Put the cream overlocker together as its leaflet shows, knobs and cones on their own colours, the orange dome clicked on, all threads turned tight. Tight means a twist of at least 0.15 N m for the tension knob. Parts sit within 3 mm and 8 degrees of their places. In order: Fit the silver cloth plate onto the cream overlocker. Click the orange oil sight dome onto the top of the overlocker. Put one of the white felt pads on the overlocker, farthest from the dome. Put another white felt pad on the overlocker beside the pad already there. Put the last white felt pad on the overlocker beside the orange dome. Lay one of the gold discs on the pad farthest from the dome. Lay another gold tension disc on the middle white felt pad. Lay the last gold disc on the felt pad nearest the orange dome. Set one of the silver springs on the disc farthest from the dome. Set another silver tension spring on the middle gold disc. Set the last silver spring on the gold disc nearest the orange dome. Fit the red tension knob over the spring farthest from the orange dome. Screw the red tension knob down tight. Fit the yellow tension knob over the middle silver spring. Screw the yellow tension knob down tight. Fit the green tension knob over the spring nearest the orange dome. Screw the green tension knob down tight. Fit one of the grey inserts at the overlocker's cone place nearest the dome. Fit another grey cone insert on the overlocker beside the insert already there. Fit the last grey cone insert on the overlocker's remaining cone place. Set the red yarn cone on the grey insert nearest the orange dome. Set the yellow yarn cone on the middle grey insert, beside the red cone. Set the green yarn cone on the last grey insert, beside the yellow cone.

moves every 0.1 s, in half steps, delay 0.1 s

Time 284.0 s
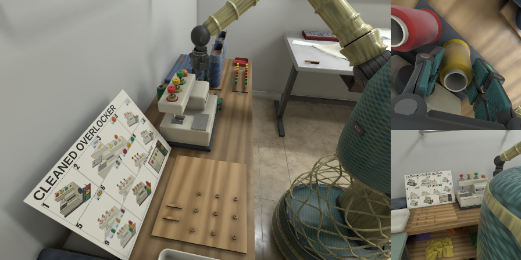C541 R502628485500600500597500526048e604514517

hold
R500498500500500500512
hold
hold
hold
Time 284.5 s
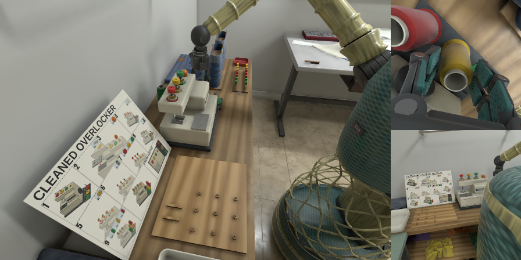C541 R502627485500600500597500526060e604514517

R501496498
R501480498
R500460497
R498436499e521482498
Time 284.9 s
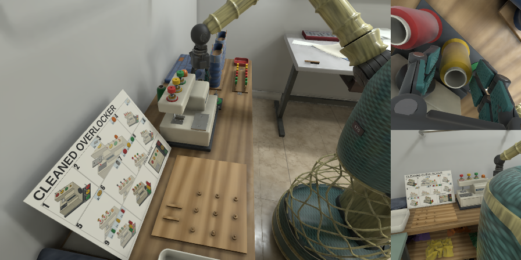C541 R502623485500600500597500526060e605512517

R498420499500496500500e524480500
R491412499500484500500e520484499
R481414496501472498500e508490499
R469424493501464498500e493500495
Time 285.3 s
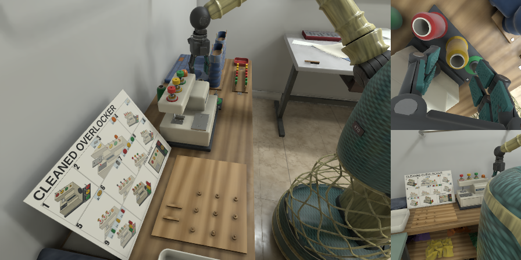C541 R500606485500600500593500537060e609509517

R455434491500462500500
R444448490500462500500
R433462487500462500500
R425478484500460500500e442530471
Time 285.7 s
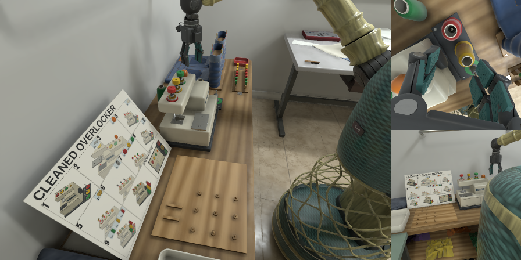C541 R489594483500600500579500561060e602511513

R423488485500460500500e436536470
R420498485500462500500e435540464
R421504484500462503500e434540461
R423516485500462503500e435544460
